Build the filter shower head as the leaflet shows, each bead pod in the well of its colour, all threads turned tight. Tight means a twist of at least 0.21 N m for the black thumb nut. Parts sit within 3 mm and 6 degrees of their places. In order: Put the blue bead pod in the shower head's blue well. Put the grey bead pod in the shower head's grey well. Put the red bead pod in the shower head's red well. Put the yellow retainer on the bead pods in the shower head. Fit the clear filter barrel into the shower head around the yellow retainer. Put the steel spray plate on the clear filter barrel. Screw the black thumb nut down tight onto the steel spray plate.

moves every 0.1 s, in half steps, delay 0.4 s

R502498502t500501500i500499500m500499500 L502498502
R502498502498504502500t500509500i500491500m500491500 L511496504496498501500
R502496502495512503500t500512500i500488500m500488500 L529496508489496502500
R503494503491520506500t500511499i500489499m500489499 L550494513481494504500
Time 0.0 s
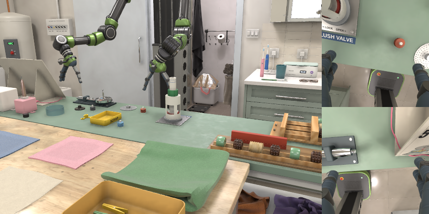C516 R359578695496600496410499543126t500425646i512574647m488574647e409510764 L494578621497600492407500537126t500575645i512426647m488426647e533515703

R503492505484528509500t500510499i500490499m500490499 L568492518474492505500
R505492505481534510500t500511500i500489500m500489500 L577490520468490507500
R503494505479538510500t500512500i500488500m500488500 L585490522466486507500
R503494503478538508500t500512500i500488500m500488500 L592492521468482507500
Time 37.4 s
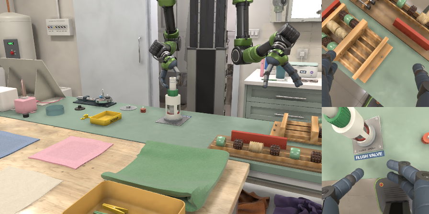C516 R512571623503587450416529546039t500471646i512528647m488527646e521526741 L625556545507587451401500487126t500575645i512426647m488426647e613537652

hold
hold
hold
hold
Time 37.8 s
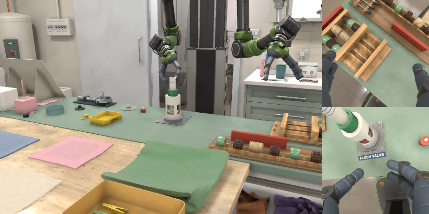C516 R512565623503587450416529546039t500471646i512528647m488527646e521519741 L625550545507587451401500487126t500575645i512426647m488426647e613530652

B500497501
B498491502
B497483503
L495494505 B495474505
B494465507
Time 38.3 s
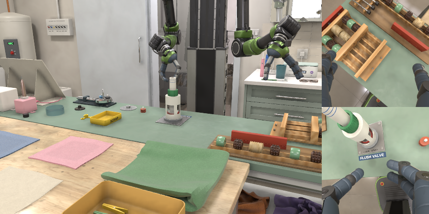C516 R512564623503587450416529546039t500471646i512528647m488527646e521519741 L625550545507587451401500487126t500575645i512426647m488426647e612530653

B492458508
B492452509
B491446511
B490441512
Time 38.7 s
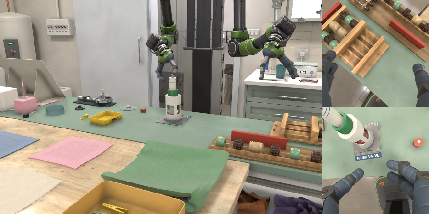C516 R504564628504587451415529545039t500471646i512528647m488527646e511519746 L619550551507587451401500486126t500575645i512426647m488426647e604530659

B489437512
B489434513
B489432514
B488431514
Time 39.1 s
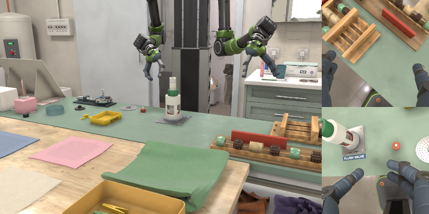C516 R486564637505587451414529542039t500471646i512528647m488527646e490519756 L603550565509587451402500483126t500575645i512426647m488426647e585530671

B488431513
B488432513
B489434513
B490437513
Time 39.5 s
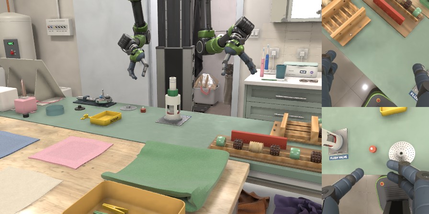C516 R463564649507587451412529539039t500471646i512528647m488527646e462519767 L582550581511587451402500479126t500575645i512426647m488426647e561530686

B490441512
B491446511
B492452509
B493458508
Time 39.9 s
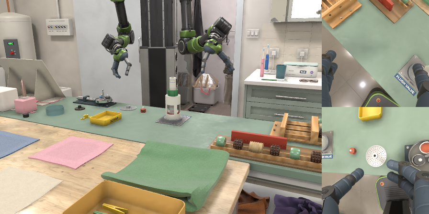C516 R439564659509587451411529535039t500471646i512528647m488527646e434519777 L561550596513587452403500475126t500575645i512426647m488426647e536530701

B494466507
B495474505
B496482503
B498490502
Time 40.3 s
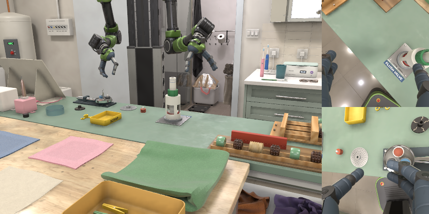C516 R421564666511587451410529532039t500471646i512528647m488527646e413519784 L545550607514587452404500472126t500575645i512426647m488426647e517530710

hold
hold
R504500499
hold
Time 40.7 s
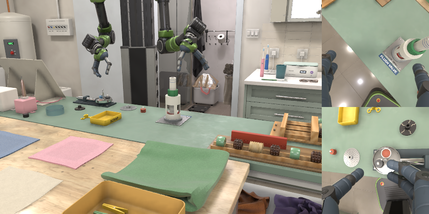C516 R414564669511587452410529531039t500471646i512528647m488527646e404519787 L539550611515587452404500471126t500575645i512426647m488426647e510530714

hold
hold
hold
hold
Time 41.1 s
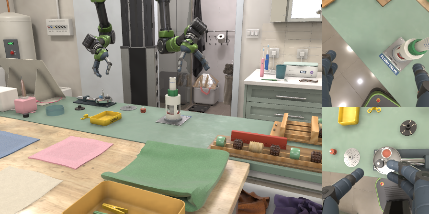C516 R416564668511587452410529531039t500471646i512528647m488527646e405519787 L540550610515587452404500471126t500575645i512426647m488426647e510530714

hold
hold
R517506489502498500500
R534512474505498503500
